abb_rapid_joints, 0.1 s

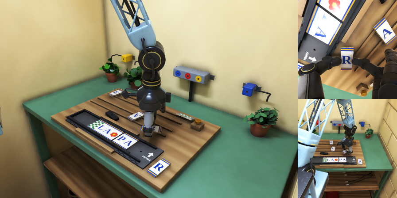R joints 12 37 -6 119 18 24 -81, 610 -149 874, 5 6 -100, 68 73 7, 27, tips 0 -28 158, 30 112 167, 0 22 160, -30 116 164. Torso joints 541. Camera 231 -704 1330, 49 75 -45, 84 -55 1
MoveAbsJ [12.4,37.1,-5.6,119.0,18.3,23.6,-80.8], vmax, fine, tool0;
g_MoveTo 26.8;
Set_thumb [0.0,-28.0,158.2];
Set_index [30.3,112.5,166.6];
Set_middle [0.0,22.1,160.4];
Set_ring [-30.3,116.5,164.2];
Set_torso [540.6];

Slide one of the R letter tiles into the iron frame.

MoveAbsJ [8.5,36.5,-12.0,121.5,27.1,21.7,-65.8], vmax, fine, tool0;
g_MoveTo 12.1;
Set_thumb [0.0,-25.9,157.2];
Set_index [30.3,112.1,166.9];
Set_middle [0.0,17.8,158.6];
Set_ring [-30.3,116.9,163.6];
